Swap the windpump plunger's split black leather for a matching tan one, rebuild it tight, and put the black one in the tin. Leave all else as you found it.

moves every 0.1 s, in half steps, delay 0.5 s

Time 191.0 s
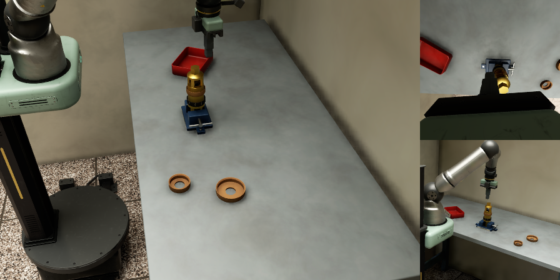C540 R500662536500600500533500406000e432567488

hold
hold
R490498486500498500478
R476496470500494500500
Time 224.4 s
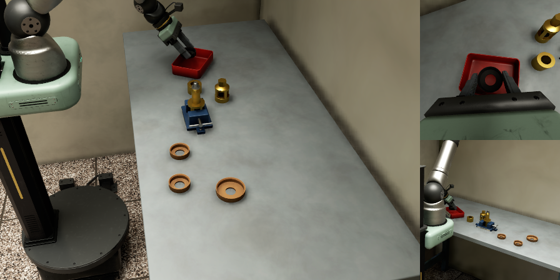C540 R484696602563577492488500401055e438568568

R500506500
hold
hold
hold
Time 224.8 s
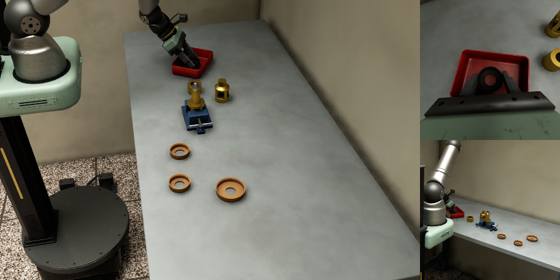C540 R486706602563577492488500401055e445576571

R500500500500500500511
hold
hold
hold
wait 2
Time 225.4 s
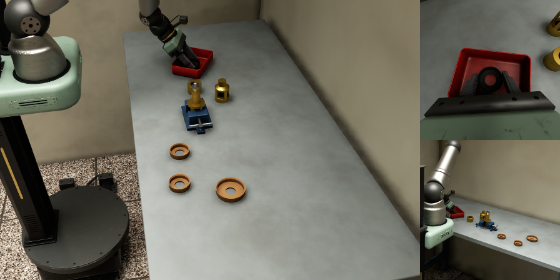C540 R486707602563577493488500401055e446578571

R500480500
R499456498
R499428496
R500410492498504501500
R499402475500508500500
R498408454500510500504
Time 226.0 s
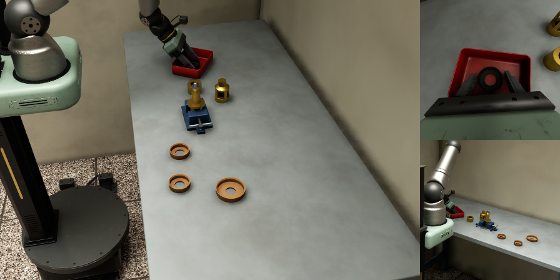C540 R486707602563577492488500401066e446578571

R499430429499512498500
R497454409497512499500
R496474399497512499500
R496486392499514498500
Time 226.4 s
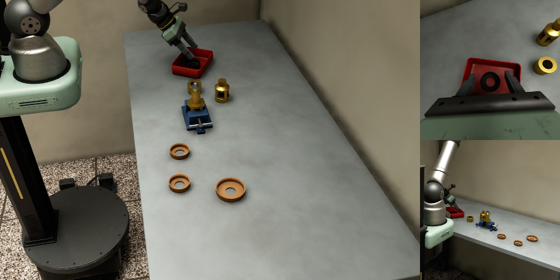C540 R486692601563577492487500401066e438566567

R495492390499516498500
R495492390497516499500
R496490392497516499500
R495490390497518499500
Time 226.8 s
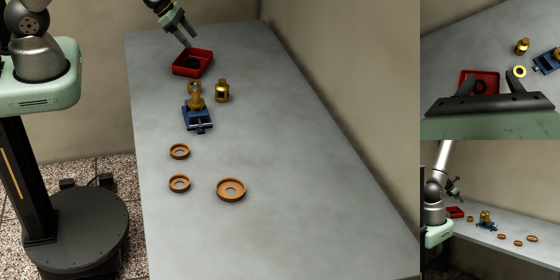C540 R486676586563577486479500402070e427553556

R494492391499518498500
R494492393499518498500
R496490392497518499500
R495490390497518499500
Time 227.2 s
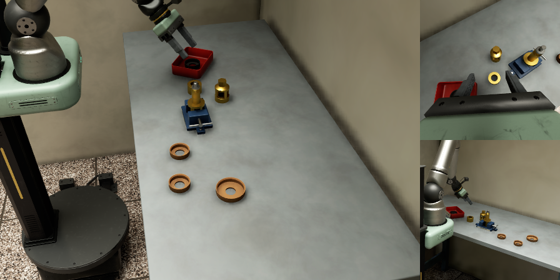C540 R485674562562576479468499405070e422548547

R495490390499518498500
R494490391499518498500
R494490393497518499500
R494490393497520497500
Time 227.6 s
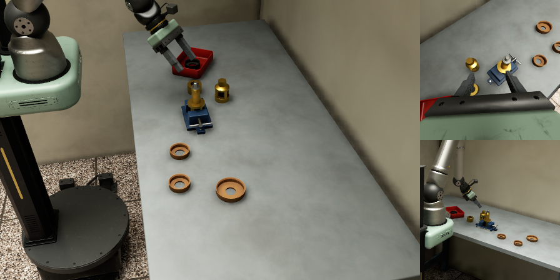C540 R484672538559575470456499410070e418545539

R494492393497518497500
R494492391499518498500
R495490390499518498500
R494490391497516499500
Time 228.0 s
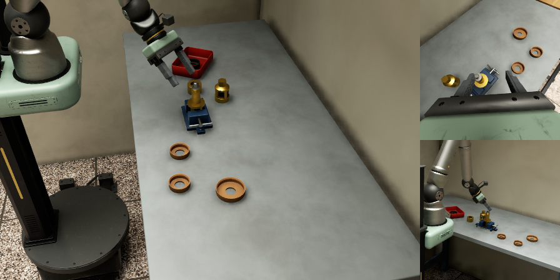C540 R482670514555574462444499417070e415543531

R494496393497514499500
R495508397499514498500
R495534409499516498500
R494564426497514499500
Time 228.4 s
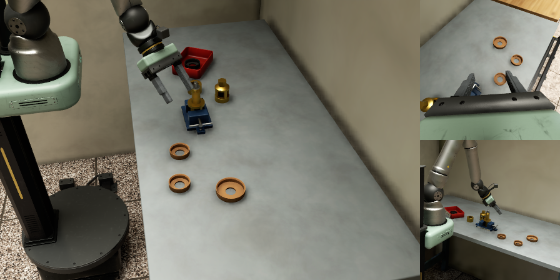C540 R481668490551573453433499426070e414543524

R497588449497512499500
R497596470499510498500
R500588485499508498500
R498574492499506498500
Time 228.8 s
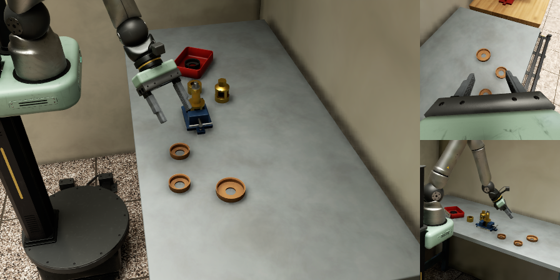C540 R480667467546572447425500434070e416545516

R499548496500504500500
R500526500500502500500
R501510502
R500506500
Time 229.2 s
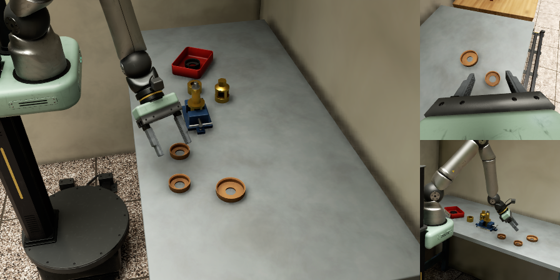C540 R479685454541571443419500441070e430557502

hold
hold
hold
hold
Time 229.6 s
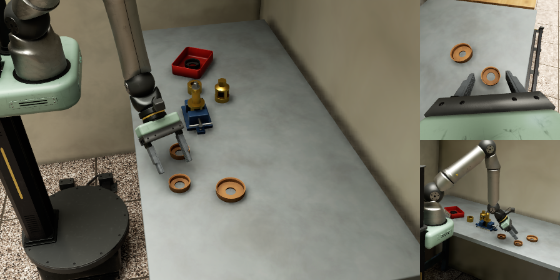C540 R479696453540570441417500444070e438567497

hold
R507512489500502500497
R514526479500502500496
R514540479
R510544484500500500497
R504536492
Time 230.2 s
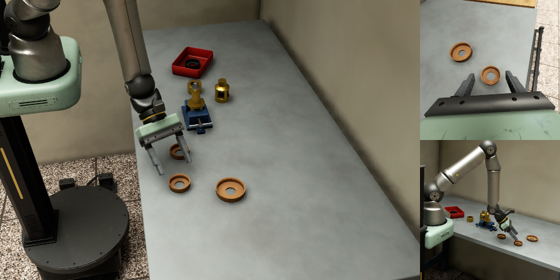C540 R479697453540570441417500444070e438567496

R501520497
R500508500
hold
hold
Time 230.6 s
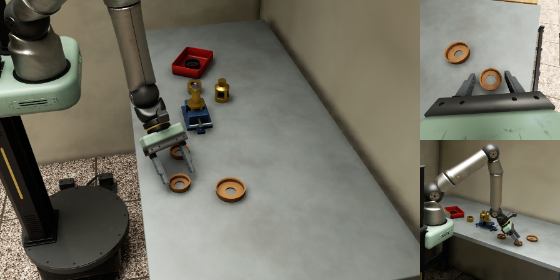C540 R481703449539570441416500445063e441572493

R500500500500500500497
R500500500500500500496
hold
R500500500500500500497
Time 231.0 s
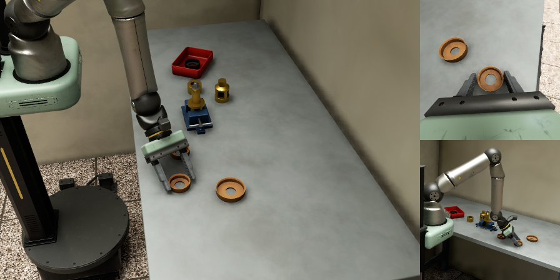C540 R482707449539570441416500445063e444577491

hold
R500500500500500500497
hold
hold
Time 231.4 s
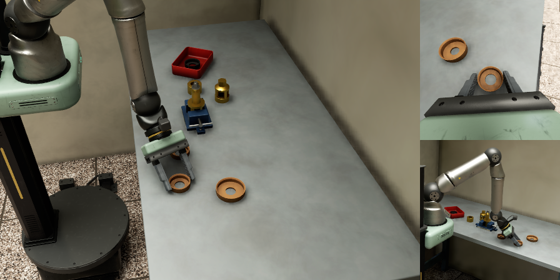C540 R482707449539570441416500445059e444577491

R500500500500500500496
R500500500500500500509
hold
R500500500500500500497
R500500500500500500509
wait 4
R499482504500498500500
R502464514500496500500
R507448542500492500500
R511444568500488500500
R511444584500484500500
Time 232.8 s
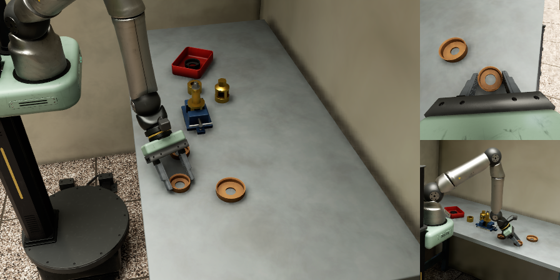C540 R482707449539570441416500445055e444577491

R511450591500480500500
R512454595500478500500
R514454594500478500500
R515454596500478500500
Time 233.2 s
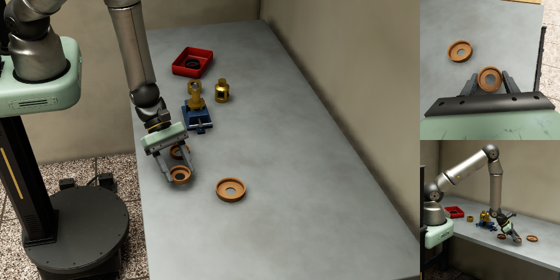C540 R482701453541570442418500442055e441571495

R512454595500476500500
R512454595500476500500
R514454594500476500500
R513456596501478502500
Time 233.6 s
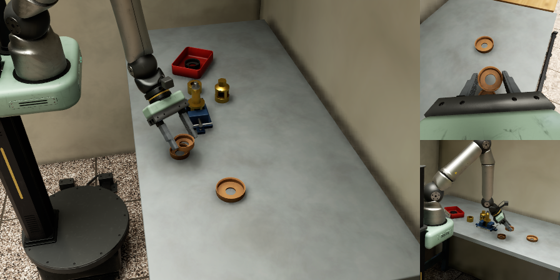C540 R485689473549570448427500431055e436560506

R512458595500480500500
R512470595500482500500
R512488586500486500500
R508516558500490500500
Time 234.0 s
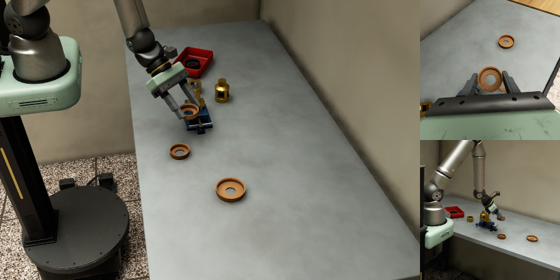C540 R488679494557570458441500420055e428551518

R504538528500494500500
R503534510
R501518502
R498508501
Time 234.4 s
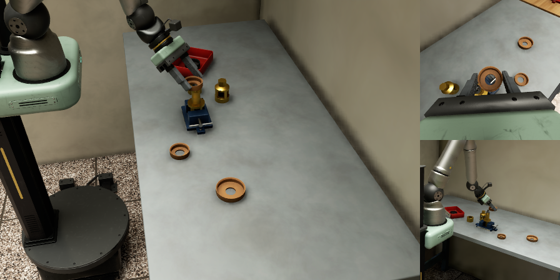C540 R491670515563570467454500411055e420545528

R499504498
hold
hold
hold
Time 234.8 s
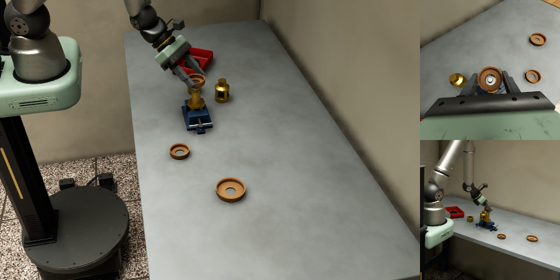C540 R492675523564570470458499409055e426549530

hold
hold
hold
hold
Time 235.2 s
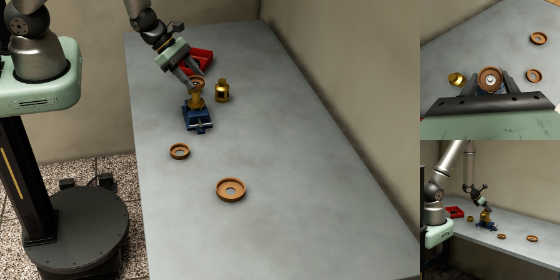C540 R492677523565570470458500409055e427550529

R502504499
R502506499
R500508500
R500508500
R501510502
R501510502
R500512500
R500516500
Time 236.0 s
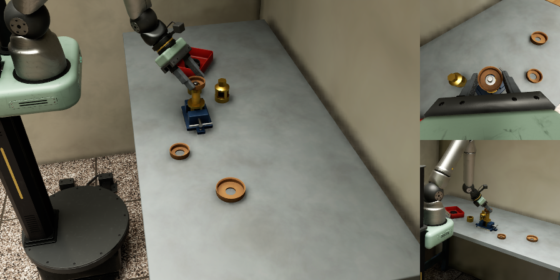C540 R492677523565570470458499409055e428550529

R500522500
R500524500
R500526500
R500528500
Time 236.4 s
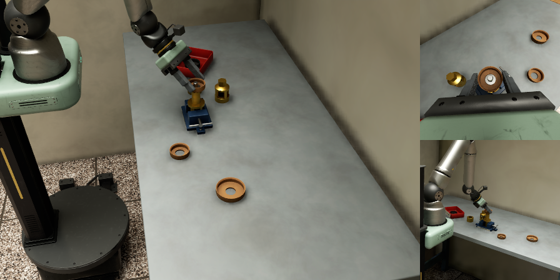C540 R492679523564570470458499409055e430552529

R500528500
R500526500
R501520502
R501516502
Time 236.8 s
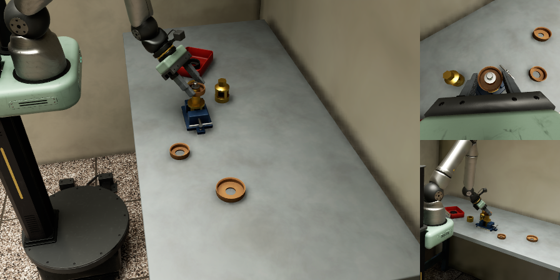C540 R492684523565570470458499409055e435555528

R501508504
hold
R501500504502498499500
hold
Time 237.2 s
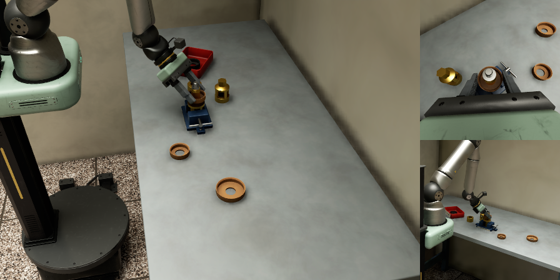C540 R492690523565570470458499409055e441560527

hold
R500500500500500500500
hold
hold
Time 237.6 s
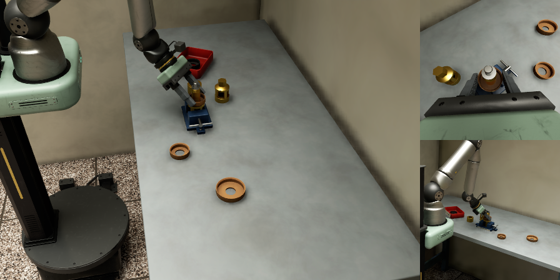C540 R492692523564570469458499409055e443562527

hold
R500500500500500500513
hold
hold
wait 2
